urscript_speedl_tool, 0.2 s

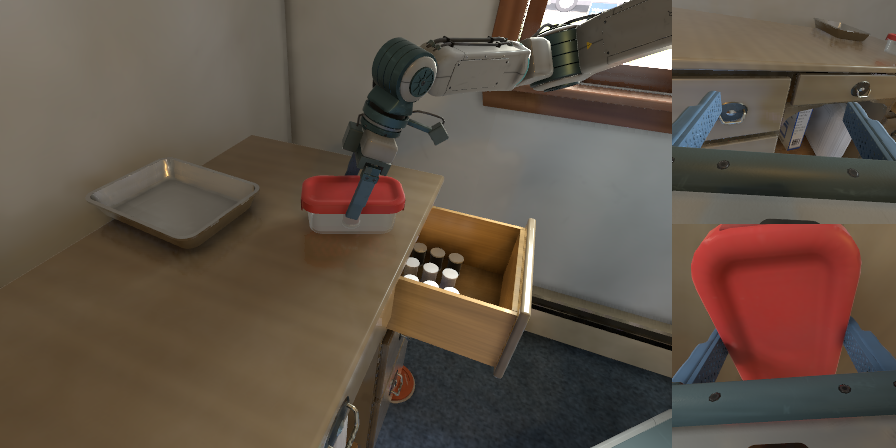R 32 336 555, -31 95 -1, 3 0 -100, 97. L 59 352 -222, -65 7 76, 75 -11 65, 110. Camera 1155, 1 58 81, 100 -2 0

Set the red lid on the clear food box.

speedl(in_tool([-0.012, -0.001, -0.030, 0.00, 0.00, 0.00]), a=5) # right
rq_move(0) # right
speedl(in_tool([-0.001, -0.002, 0.001, 0.00, 0.00, 0.00]), a=5) # left
rq_move(0) # left
